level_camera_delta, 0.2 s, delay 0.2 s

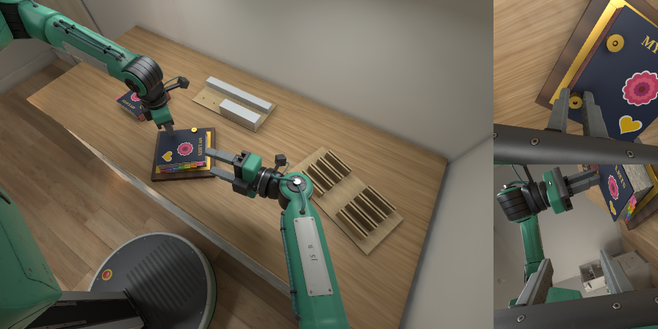R -95 489 280, -90 9 43, 1 98 -18, 60. L -263 590 462, 0 100 -2, 41 -2 -91, 16. Base. Camera 659, -2 87 49, 100 3 0

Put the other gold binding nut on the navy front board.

R500500500 L500501498500581498497 B500500500
